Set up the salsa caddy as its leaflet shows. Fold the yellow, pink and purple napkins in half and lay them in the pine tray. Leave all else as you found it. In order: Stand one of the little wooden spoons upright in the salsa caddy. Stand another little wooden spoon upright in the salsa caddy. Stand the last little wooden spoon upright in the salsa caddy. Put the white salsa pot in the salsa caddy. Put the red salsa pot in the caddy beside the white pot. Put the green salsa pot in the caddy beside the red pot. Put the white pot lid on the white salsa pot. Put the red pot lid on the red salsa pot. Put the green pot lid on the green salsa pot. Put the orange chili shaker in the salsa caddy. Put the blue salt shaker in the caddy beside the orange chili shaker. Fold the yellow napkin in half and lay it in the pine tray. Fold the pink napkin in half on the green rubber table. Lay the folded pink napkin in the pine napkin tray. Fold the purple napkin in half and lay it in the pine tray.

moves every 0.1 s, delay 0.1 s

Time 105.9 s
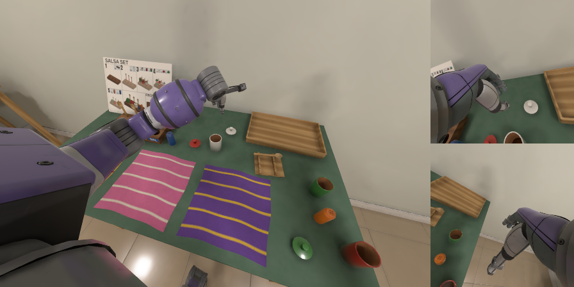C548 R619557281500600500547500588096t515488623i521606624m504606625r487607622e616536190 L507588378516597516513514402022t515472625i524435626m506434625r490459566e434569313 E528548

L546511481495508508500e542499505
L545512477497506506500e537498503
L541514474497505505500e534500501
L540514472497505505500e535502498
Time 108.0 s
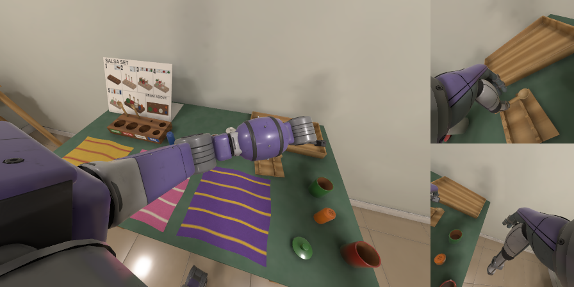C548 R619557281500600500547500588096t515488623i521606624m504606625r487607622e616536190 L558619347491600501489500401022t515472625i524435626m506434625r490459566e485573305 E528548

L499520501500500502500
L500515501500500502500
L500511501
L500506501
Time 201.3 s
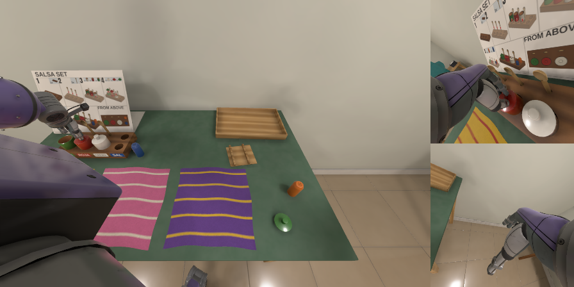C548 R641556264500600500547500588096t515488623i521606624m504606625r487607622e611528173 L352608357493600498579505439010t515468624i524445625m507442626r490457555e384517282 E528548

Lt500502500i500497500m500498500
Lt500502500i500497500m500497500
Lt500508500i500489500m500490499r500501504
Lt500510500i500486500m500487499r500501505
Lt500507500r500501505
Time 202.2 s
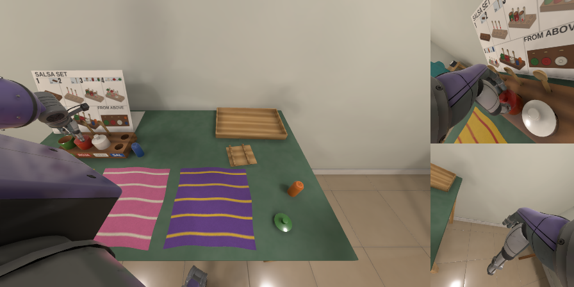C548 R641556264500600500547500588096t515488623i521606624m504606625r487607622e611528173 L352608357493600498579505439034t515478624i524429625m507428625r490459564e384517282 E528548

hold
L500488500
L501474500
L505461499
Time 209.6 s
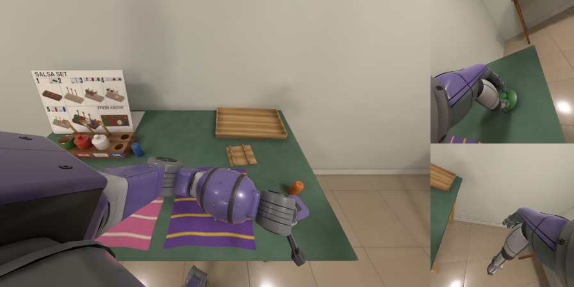C548 R641556264500600500547500588096t515488623i521606624m504606625r487607622e611528173 L554626280500600500409500458011t515467625i524440625m507441626r490460566e462589299 E528548

Lt499500500i499505500
Lt500497499i499501500m499502499
Lt500492497i499502499m499503498r500500499
Lt501487496i499503498m499504497r500500497
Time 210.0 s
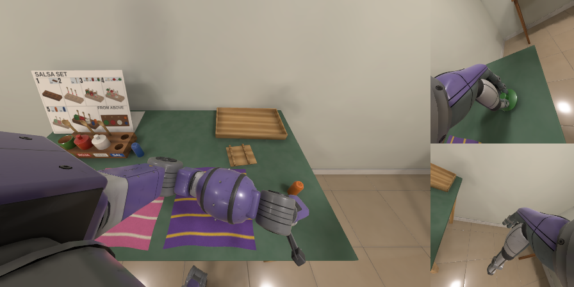C548 R641556264500600500547500588096t515488623i521606624m504606625r487607622e611528173 L554626280501600500409501458010t515467625i524441626m506443626r490460566e462589299 E528548

Lt501487496i499505498m500505497
Lt501489497r500500497
Li499506498r500500497
hold
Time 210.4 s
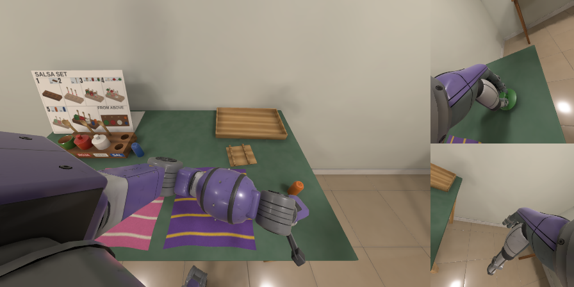C548 R641556264500600500547500588096t515488623i521606624m504606625r487607622e611528173 L554626280500600500409500458007t515464624i523441625m506443625r490460562e462589299 E528548

Lr500500497
hold
L500494500r500499497
L500483500
L500470500
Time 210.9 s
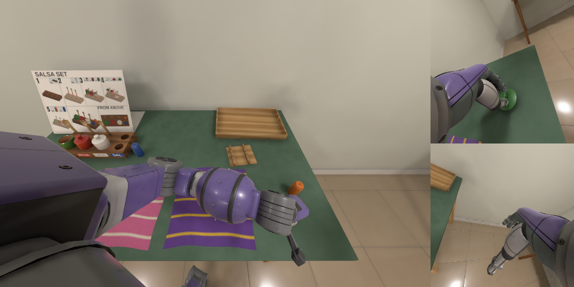C548 R641556264500600500547500588096t515488623i521606624m504606625r487607622e611528173 L554625280500600500409500458007t515464624i523441625m506443625r490459558e462588299 E528548

L500459501r500499499
L497454504500499500500e513484514
L492453509500498500500e508481516
L482461517499494501500r500499499
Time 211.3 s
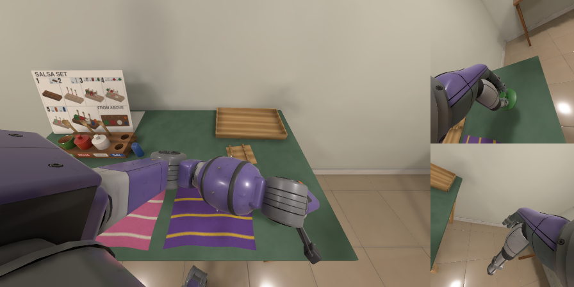C548 R641556264500600500547500588096t515488623i521606624m504606625r487607622e611528173 L553607281501600500410501457007t515464624i523441625m506443625r490458556e466582305 E528548

L473474525499489501500
L467485531500487501500
L465491533500487500500
L465494534500486500500
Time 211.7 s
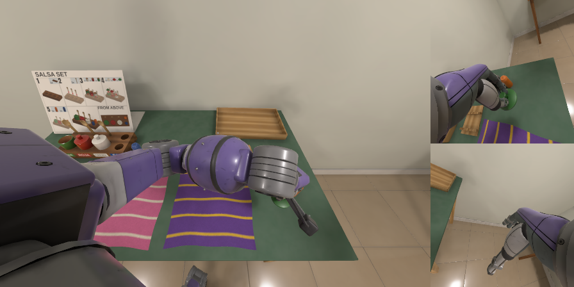C548 R641556264500600500547500588096t515488623i521606624m504606625r487607622e611528173 L543597291501600500416500445007t515464624i523441625m506443625r490457556e460580308 E528548

L464494534500486501500e463490506
L464494534500486501500e463488506
L464494534501487501500
L464495534500487501500
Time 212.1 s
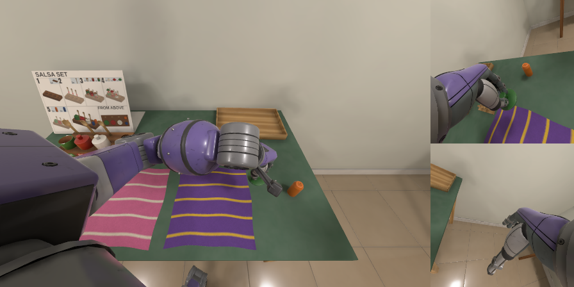C548 R641556264500600500547500588096t515488623i521606624m504606625r487607622e611528173 L525594307501600499431500428007t515464624i523441625m506443625r490457556e439575311 E528548

L465494533500487500500
L464494534500486500500
L464494534500486500500
L464494534500487501500e467481496
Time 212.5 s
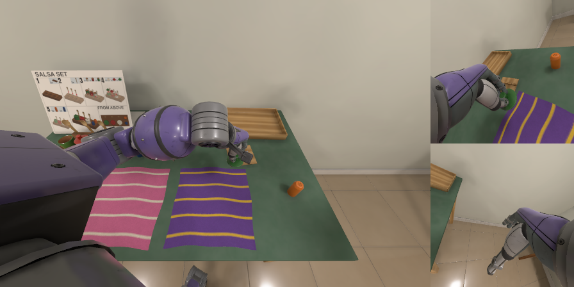C548 R641556264500600500547500588096t515488623i521606624m504606625r487607622e611528173 L510592322501600499447500415007t515464624i523441625m506443625r490457556e424569309 E528548

L464494533501487501500e468480495
L462494531501486500500e469480492
L459495527500486500500e467479489
L456496522500486500500
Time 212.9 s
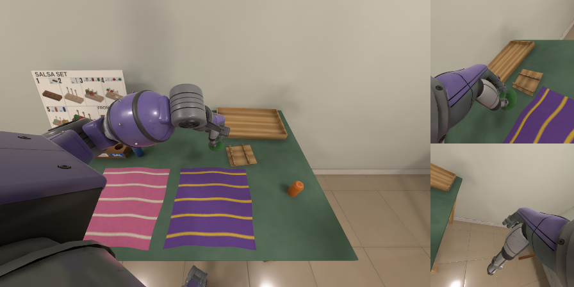C548 R641556264500600500547500588096t515488623i521606624m504606625r487607622e611528173 L496590334500600500462500407007t515464624i523441625m506443625r490457556e413563307 E528548

L454497515500487501500
L452498510500487501500
L452499507500488500500
L451499505500488500500
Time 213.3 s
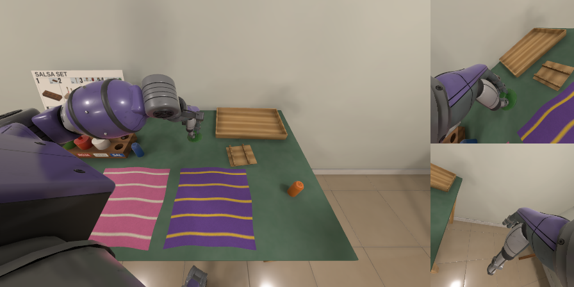C548 R641556264500600500547500588096t515488623i521606624m504606625r487607622e611528173 L473588341500600500484500401007t515464624i523441625m506443625r490457556e394545296 E528548

L452499504500488500500
L450499505500487501500
L450499505500487501500e489437474
L450499505500487500500e495448474
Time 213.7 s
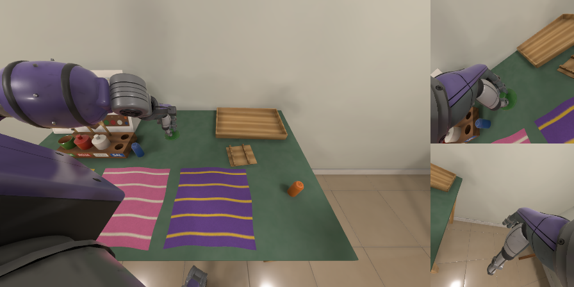C548 R641556264500600500547500588096t515488623i521606624m504606625r487607622e611528173 L452588343500600500502500400007t515464624i523441625m506443625r490457556e386517286 E528548

L451499505500488500500e498460476
L451499505500488500500
L450499505500487500500
L450499505500487501500
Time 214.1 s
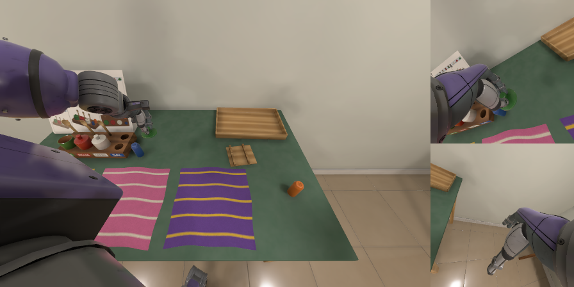C548 R641555264500600500547500588096t515488623i521606624m504606625r487607622e611528173 L431588346500600500521500402007t515464624i523441625m506443625r490457556e386502276 E528548

L451499505500488501500
L451499505500488500500
L450499505500487500500
L451499505500487501500
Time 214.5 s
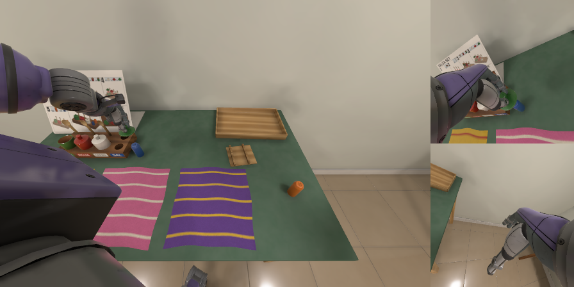C548 R641556264500600500547500588096t515488623i521606624m504606625r487607622e611528173 L409587348500600500539500408007t515464624i523441625m506443625r490457556e386496271 E528548

L452500504500488501500
L450500505500488501500
L451500505500489500500t500490497m500504499
L452501505500490500500
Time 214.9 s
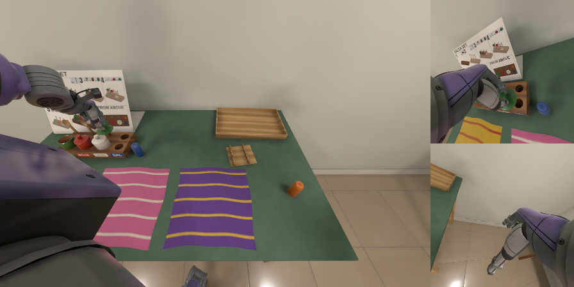C548 R641556264500600500547500588096t515488623i521606624m504606625r487607622e611528173 L390587349500600500553500415007t515464624i523441625m506443625r490457556e386495270 E528548

L450502505500490501500
L452504505500491501500
L451504505500492501500
L451503505501492500500m499506498
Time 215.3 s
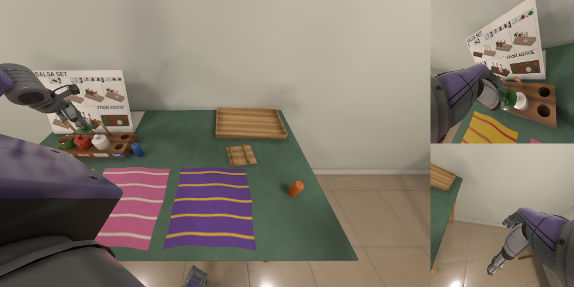C548 R641556264500600500547500588096t515488623i521606624m504606625r487607622e611528173 L367589352500600499566499425007t515464624i523441625m507442626r490457556e386497272 E528548

L450503505500491500500
L451503505500491501500
L450505505500491501500
L458513505501493501500
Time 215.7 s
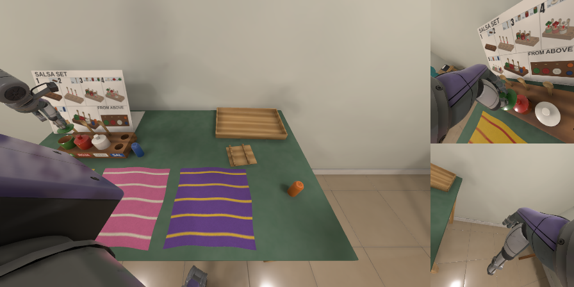C548 R641556264500600500547500588096t515488623i521606624m504606625r487607622e611528173 L348590354500600499574499433007t514464624i523441625m506443626r490457556e385503275 E528548

L470527505501495501500
L483534505500497501500
L493529503
L498519502
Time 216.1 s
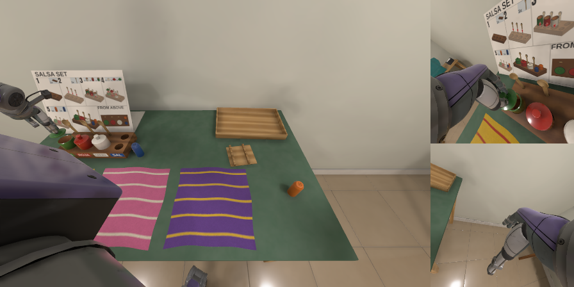C548 R641555264500600500547500588096t515488623i521606624m504606625r487607622e611528173 L334601356500600499579499439007t514464624i523441625m506443626r490457556e384519282 E528548

L500508501
hold
hold
hold
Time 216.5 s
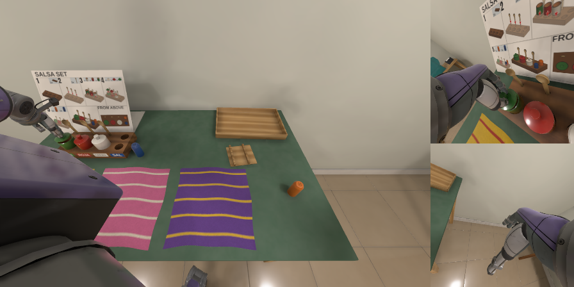C548 R641555264500600500547500588096t515488623i521606624m504606625r487607622e611528173 L334605356500600499579500439007t514464624i523441625m506444626r490457556e384520283 E528548

hold
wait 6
L500501499501500501500
L500502499502500503500
L501502500502500503500
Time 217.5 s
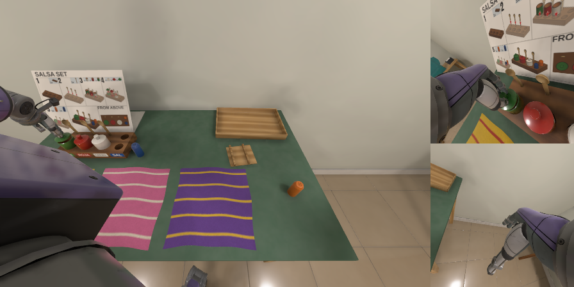C548 R641556264500600500547500588096t515488623i521606624m504606625r487607622e611528173 L334605356499600500579501439007t514464624i523441625m506444626r490457556e384520283 E528548

L501501500501500503500
L501502500501500502500
L500503500501500501500
L500503500500500501500
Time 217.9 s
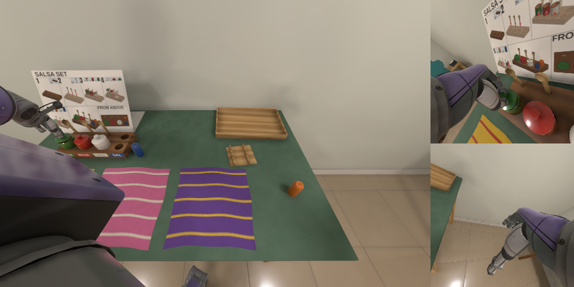C548 R641556264500600500547500588096t515488623i521606624m504606625r487607622e611528173 L334606356495600502579506439007t514464624i523441625m506444626r490457556e384519283 E528548

L500503500
L500503500
L500503500
L500503500
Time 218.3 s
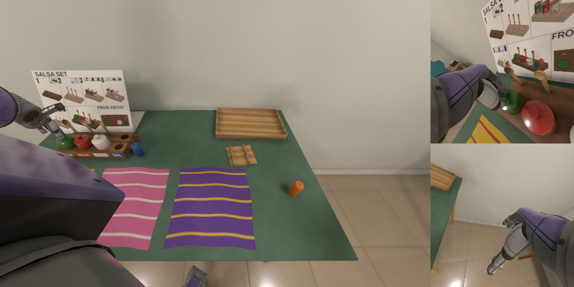C548 R641556264500600500547500588096t515488623i521606624m504606625r487607622e611528173 L334607356494600502579506439007t514464624i523441625m506444626r490457556e384520283 E528548

L500503500
L500503500
hold
L500500500
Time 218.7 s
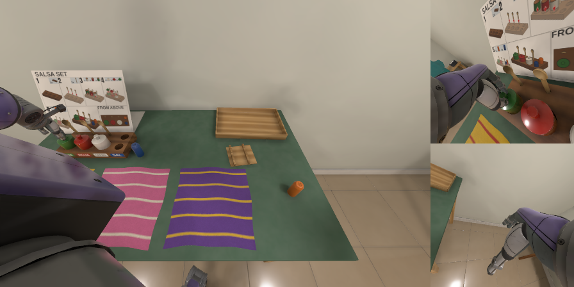C548 R641556264500600500547500588096t515488623i521606624m504606625r487607622e611528173 L334608356494600502579506439007t514464624i523441625m506444626r490457556e384521284 E528548

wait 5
Lt501492498m500504498
Lt500497499i500502499m500502499
Lt500501500i500499500m500499500
Lt500501500
Lt500502500i500498500m500498500
Lt500502500i500498500m500497500
Lt500504500i500495500m500494500
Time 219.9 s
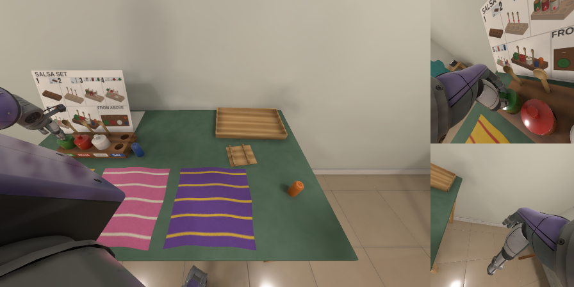C548 R641556264500600500547500588096t515488623i521606624m504606625r487607622e611528173 L334608356494600502579506439010t514466624i524439625m506442626r490457556e384521284 E528548

Lt500509500i500490500m500488500r500502505
Lt501510500i500491500m500489500r500503506
Lr500503507
Lr500501506
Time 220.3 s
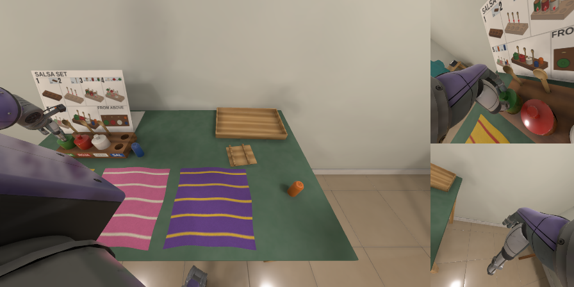C548 R641556264500600500547500588096t515488623i521606624m504606625r487607622e611528173 L334608356494600502579506439031t515476624i524429625m506430626r490460561e384521284 E528548

hold
hold
hold
L500487500
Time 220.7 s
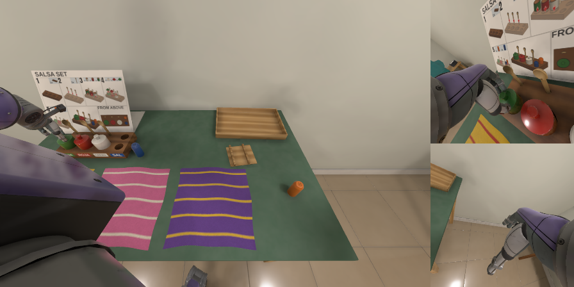C548 R641556264500600500547500588096t515488623i521606624m504606625r487607622e611528173 L334608356494600502579506439034t515478624i524429625m506428626r490460565e384521284 E528548

L501473500
L506460499500501500500
L514456499500502500500
L530466499500505500500
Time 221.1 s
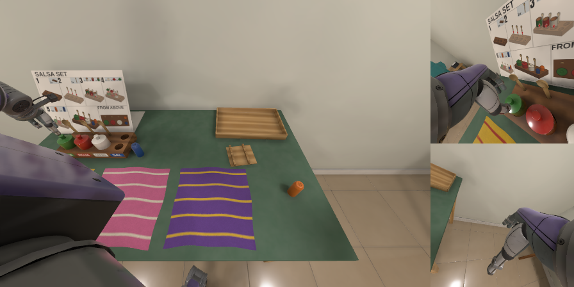C548 R641555264500600500547500588096t515488623i521606624m504606625r487607622e611528173 L335596356494600503579507439034t515478624i524428625m506428626r490460566e384514281 E528548

L546482498499509499500
L554493498499510499500
L555496498499510499500
L556498498499510499500
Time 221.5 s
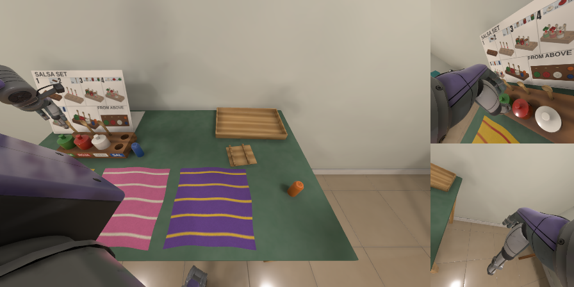C548 R641556264500600500547500588096t515488623i521606624m504606625r487607622e611528173 L355588355494600503571506429034t515478624i524428625m506428626r490460566e386501275 E528548

L555498498500510499500
L556497498500510499500
L554497499499510500500
L555498498499510500500
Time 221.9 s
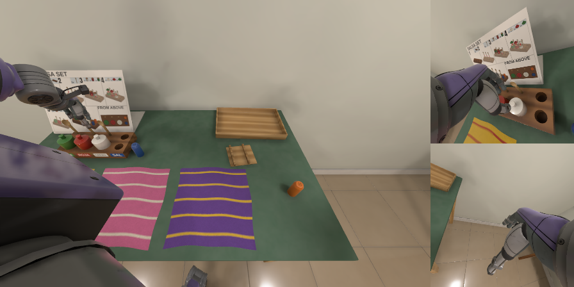C548 R641556264500600500547500588096t515488623i521606624m504606625r487607622e611528173 L379587355495600503559506420034t515478624i524428625m506428626r490460566e387496272 E528548

L554499497499510499500
L555499497499511499500
L555500496499512499500
L555501495499513499500
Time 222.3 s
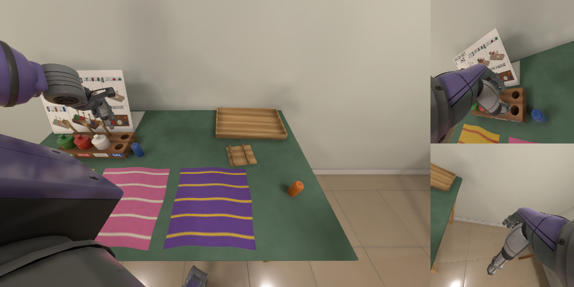C548 R641556264500600500547500588096t515488623i521606624m504606625r487607622e611528173 L405586353495600503544505410034t515478624i524428625m506428626r490460566e387498274 E528548

L555501495499513499500
L554501495500513500500
L555501495500514500500
L555501495499513499500
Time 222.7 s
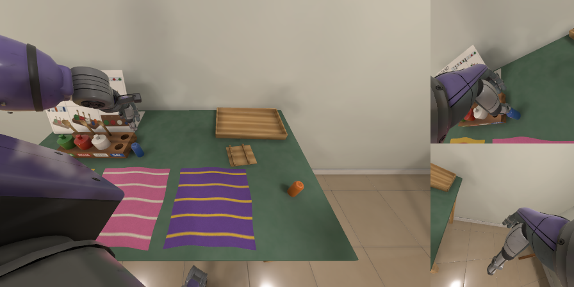C548 R641556264500600500547500588096t515488623i521606624m504606625r487607622e611528173 L426586351496600504528505404034t515478624i524428625m506428626r490460566e386503278 E528548

L555502495499513499500
L554502495499513500500
L554501495500513500500
L553501495500513499500
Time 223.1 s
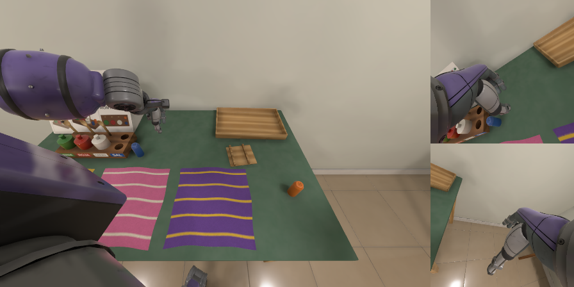C548 R641556264500600500547500588096t515488623i521606624m504606625r487607622e611528173 L453587349497600503506503400034t515478624i524428625m506428626r490460566e388529290 E528548

L553501496500512499500e529578524
L554501495499512500500e538564526
L556501495499513500500e544548526
L556502495500513500500
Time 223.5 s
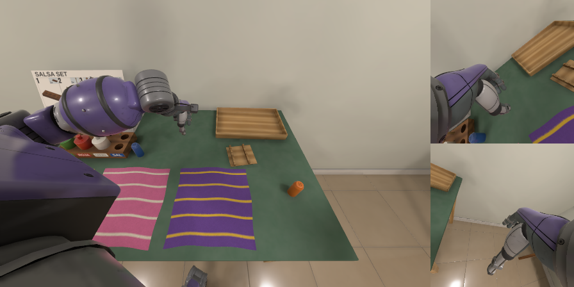C548 R641555264500600500547500588096t515488623i521606624m504606625r487607622e611528173 L476587347498600502487502401034t515478624i524428625m506428626r490460566e403557301 E528548

L556501494500513500500
L554502493499513499500
L554502491499514499500
L553502486500514500500
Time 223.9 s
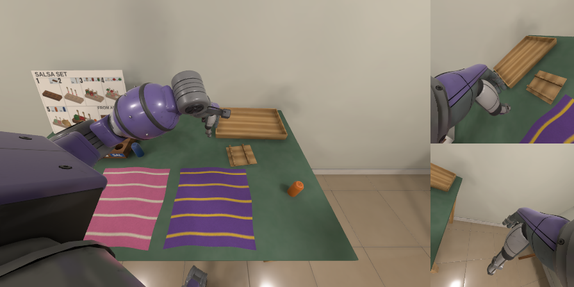C548 R641556264500600500547500588096t515488623i521606624m504606625r487607622e611528173 L500588344498600502468501405034t515478624i524428625m506428626r490460566e423567309 E528548

L551503481500514500500
L548504477500514499500
L547505474500514499500e535507505
L548505472500514499500e536505504
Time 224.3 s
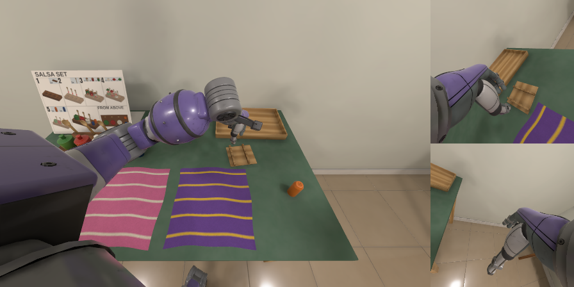C548 R641556264500600500547500588096t515488623i521606624m504606625r487607622e611528173 L521589334499600502449501414034t515478624i524428625m506428626r490460566e440572313 E528548

L548505472499514499500
L547504472499514499500
L547505472499514500500
L547505473499514500500
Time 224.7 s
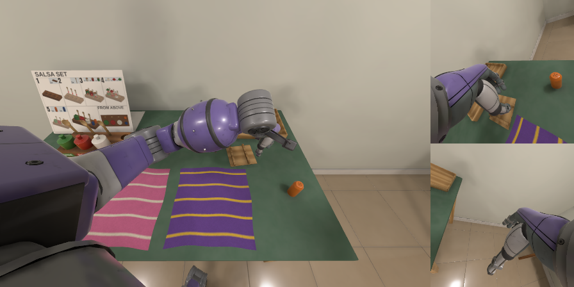C548 R641556264500600500547500588096t515488623i521606624m504606625r487607622e611528173 L542591322499600501432500427034t515478624i524428625m506428626r490460566e457574313 E528548

L547505472499514499500
L547504472500514499500
L546506473500514499500e535497493
L539515477500512499500
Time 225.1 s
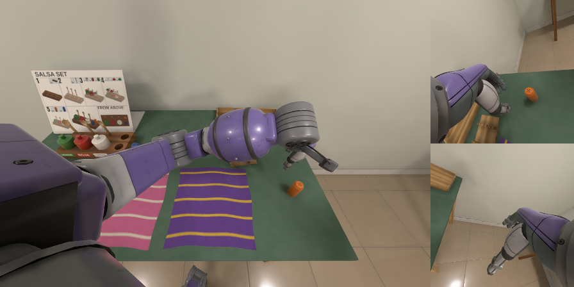C548 R641556264500600500547500588096t515488623i521606624m504606625r487607622e611528173 L560593312499600501420500440034t515478624i524428625m506428626r490460566e470574310 E528548

L532525482499510499500
L518529490
L505525497
L499515500
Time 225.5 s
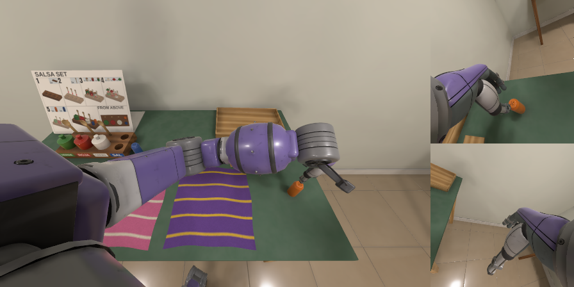C548 R641556264500600500547500588096t515488623i521606624m504606625r487607622e611528173 L571604305500600500413500450034t515478624i524428625m506428626r490460566e478577306 E528548

hold
hold
hold
L500503500t500506500i500495500m500495500
L500506500t500509500i500492500m500492500
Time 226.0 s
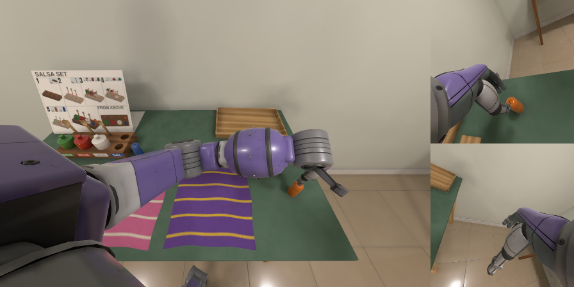C548 R641555264500600500547500588096t515488623i521606624m504606625r487607622e611528173 L571606305500600500414500450036t515479624i524427625m506427626r490460566e478578305 E528548

L500509501
L500511501t500504500
L500512500
L500512500
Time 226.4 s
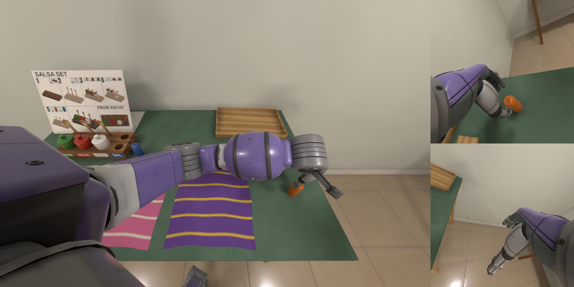C548 R641556264500600500547500588096t515488623i521606624m504606625r487607622e611528173 L571610306500600500414500450051t515486624i524421625m506420626r490460566e477579304 E528548

L500512501
L500512501501501500500
L500512500
L500511500500500500500
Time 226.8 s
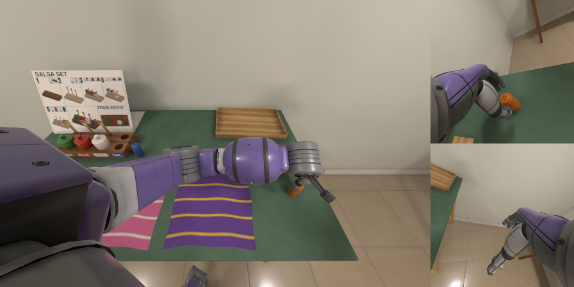C548 R641556264500600500547500588096t515488623i521606624m504606625r487607622e611528173 L571615306500600501413500450051t515486624i524421625m506420626r490460566e476581303 E528548

L500509500
L501506500
hold
L500501500
